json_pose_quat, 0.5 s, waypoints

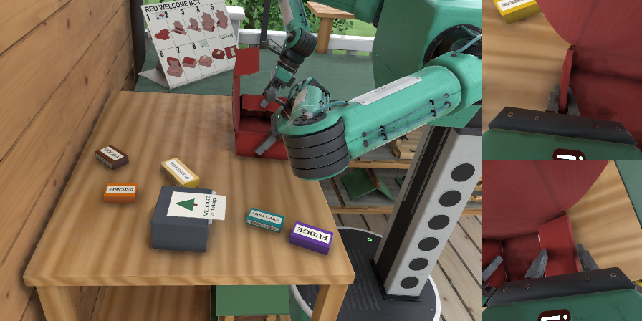R 450 -143 78, 44 8 -90, -7 -99 -12, 60. L 468 74 30, 56 -2 -83, -4 -100 0, 11. Base. Camera 572 1010 605, -5 -83 -55, -100 0 8
{"right": {"position": [0.450, -0.143, 0.078], "rotation": [0.052, -0.972, 0.047, -0.222], "gripper": 0.060}, "left": {"position": [0.468, 0.074, 0.030], "rotation": [0.005, 0.956, -0.019, 0.292], "gripper": 0.011}, "base": [0.000, 0.000, 0.000]}

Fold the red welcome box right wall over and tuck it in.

{"right": {"position": [0.452, -0.145, 0.079], "rotation": [0.082, -0.974, 0.044, -0.208], "gripper": 0.047}, "left": {"position": [0.465, 0.075, 0.022], "rotation": [0.007, 0.949, -0.024, 0.314]}, "base": [0.000, 0.000, -0.001]}
